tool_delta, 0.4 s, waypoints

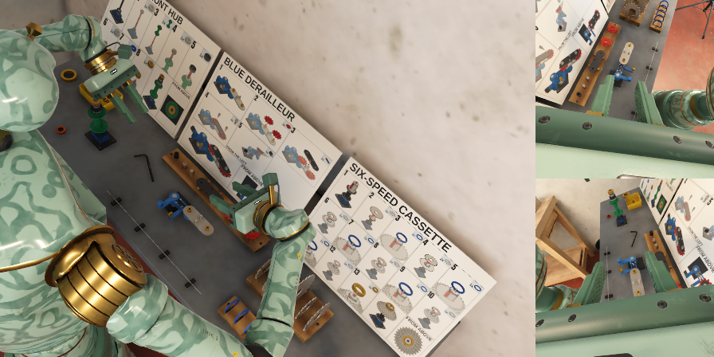R 62 1080 739, -64 41 65, 74 9 67, 56. L -156 1039 914, 60 67 -43, -58 0 -81, 30. Base. Camera 1314, 12 80 59, 99 -14 0

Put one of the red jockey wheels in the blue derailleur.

R399587573481460499500 L500500500 B500500500
